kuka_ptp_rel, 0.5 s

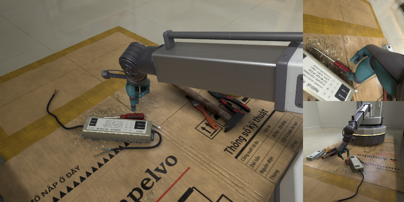R joints -6 73 246 -20 -60 59, 791 38 74, -18 19 -97, 67 -69 -26, 33, tips 15 23 122, 23 71 123, 6 72 123, -8 31 78, -18 32 70. Torso joints 10. Camera 325 434 655, 51 -53 -68, -72 -69 0

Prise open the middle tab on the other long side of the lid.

PTP_REL {A1 1.01, A2 -1.29, A3 14.7, A4 4.16, A5 -0.74, A6 -2.63}
